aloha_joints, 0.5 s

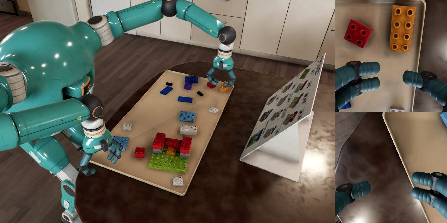R joints 124 84 -93 134 94 -75 6, 396 -212 45, 1 -1 -100, 34 94 -1, 53, tips 0 -36 133, 12 34 134, -12 34 134. L joints 123 80 -102 76 -72 76 18, 596 402 51, 0 0 -100, 100 -2 0, 28, tips 0 23 129, 12 -22 130, -12 -22 130. Torso joints 327. Base. Camera 832 -648 722, -34 71 -62, 90 43 0
[2.155, 1.398, -1.785, 1.323, -1.251, 1.335, 0.306, 0.22, 0.000, 0.023, 0.129, 0.012, -0.022, 0.130, -0.012, -0.022, 0.130, 2.160, 1.469, -1.624, 2.343, 1.649, -1.314, 0.096, 0.42, 0.000, -0.036, 0.133, 0.012, 0.034, 0.134, -0.012, 0.034, 0.134, 0.327, 0.000, 0.000, 0.000]

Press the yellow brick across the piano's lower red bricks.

[2.102, 1.391, -1.762, 1.135, -1.230, 1.361, 0.097, 0.22, 0.000, 0.023, 0.130, 0.012, -0.021, 0.131, -0.012, -0.021, 0.131, 2.160, 1.469, -1.624, 2.343, 1.649, -1.314, 0.096, 0.42, 0.000, -0.036, 0.133, 0.012, 0.035, 0.134, -0.012, 0.035, 0.134, 0.327, 0.000, 0.000, 0.000]
